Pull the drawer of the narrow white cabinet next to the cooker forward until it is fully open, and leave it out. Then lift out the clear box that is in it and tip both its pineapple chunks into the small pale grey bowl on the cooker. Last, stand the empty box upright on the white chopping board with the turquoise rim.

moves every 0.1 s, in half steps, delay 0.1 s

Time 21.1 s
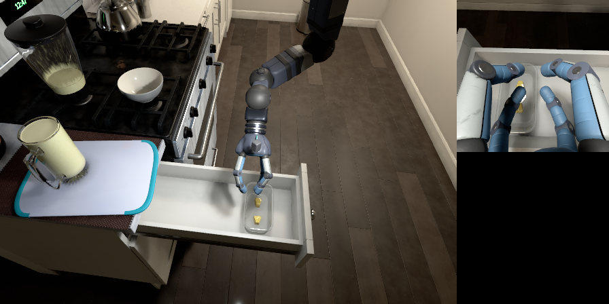C552 R518657335492562422434555551034t500475646i524500645m500524646r476500645e568599423

R493576480508502498500t500500501i501500501m500501501r499500501
R495578485510500499500t500502499i497500499m500497499r503500499
R495570488507500500500t500507497i490500496m500489496r510500496
R499556490504500500500t500499501i502500501m500501501r498500501
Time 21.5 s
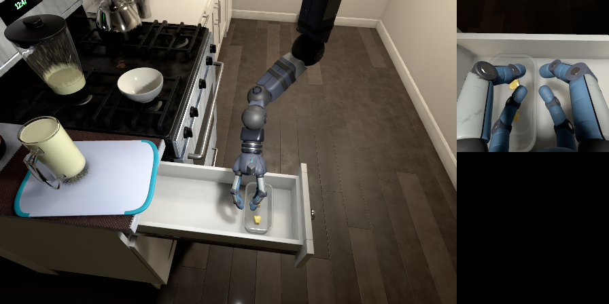C552 R516673331493567426435553554031t500476646i523500645m500523645r477500645e560600419

R501544494t500503500i496500499m500496499r504500499
R500534496t500496502i505500503m500505503r495500503
R499522497502500501500t500501501i499500502m500499502r501500502
R501514498t500502501i499500502r501500502
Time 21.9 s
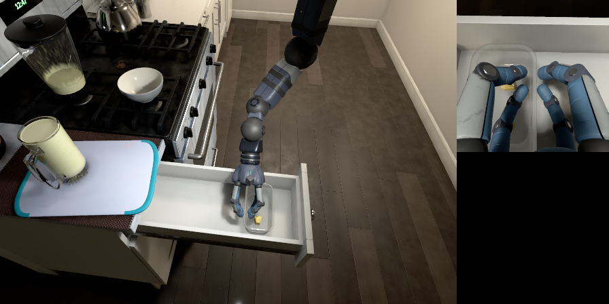C552 R516683330493568427435552555028t500477646i521500646m500521646r479500646e553600415

R500508500i497500501m500496501r503500501
Rt500504500i495500500m500495500r505500500
Rt500505500i495500500m500494500r505500500
Ri495500500m500494500r506500500
